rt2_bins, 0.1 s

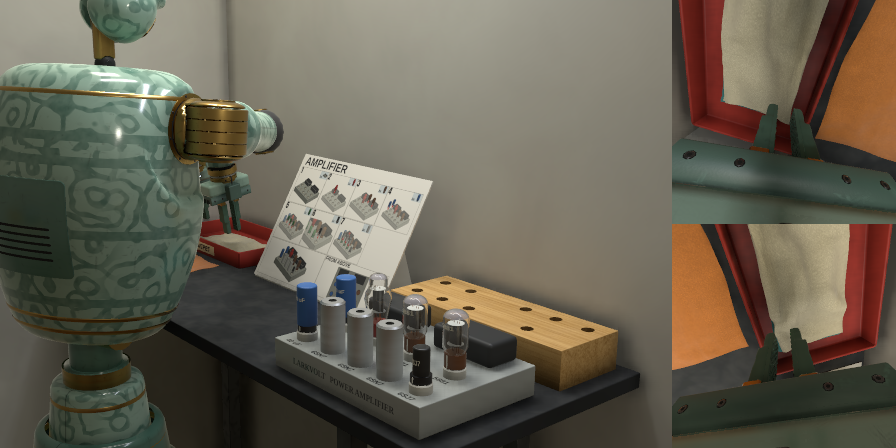R 567 65 82, 15 -6 -99, 90 -40 16, 17. L 632 201 81, 14 -8 -99, -90 40 -16, 17. Base. Camera -1262 -1157 624, 86 44 -24, 46 -89 0

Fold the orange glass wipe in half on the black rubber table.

0 128 128 132 128 130 128 216 127 128 132 129 129 128 216 128 128 128
